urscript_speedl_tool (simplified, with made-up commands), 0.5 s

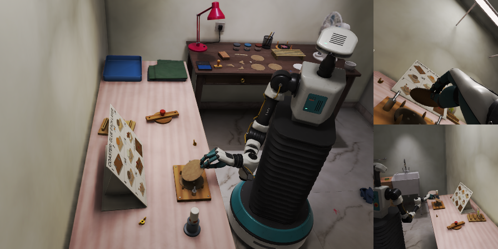R 153 964 971, -88 46 -12, -46 -89 -4, 0, tips 15 42 124, 24 52 126, 6 53 125, -10 43 56, -22 42 51. Base. Camera 1079, 5 61 79, 100 -8 0

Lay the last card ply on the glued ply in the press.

speedl(in_tool([0.001, -0.038, 0.037, -0.01, 0.03, 0.05]), a=5)
rq_move(255)
set_thumb([-0.002, -0.009, 0.009])
set_index([0.002, 0.006, 0.005])
set_middle([0.000, 0.005, 0.005])
set_ring([0.000, 0.000, 0.000])
set_little([0.000, 0.000, 0.000])
set_base([0.000, 0.000, 0.000])
